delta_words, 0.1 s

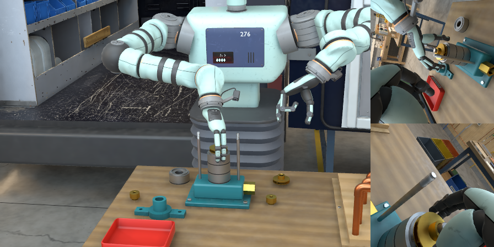R 66 538 1339, 0 100 0, 7 0 -100, 70, tips 12 -2 105, 18 80 106, 3 81 106. L 248 435 1276, -12 91 -40, 96 0 -28, 36, tips 12 -6 104, 13 -73 105, 5 -36 62. Base. Camera 673, -1 32 95, 100 4 0

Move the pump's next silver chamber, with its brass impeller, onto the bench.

R left 1 down 5 tipaway 0 open 1t500500500i500500500m500500500 L right 1 close 1t500500500i500501500m500500500 B500500500
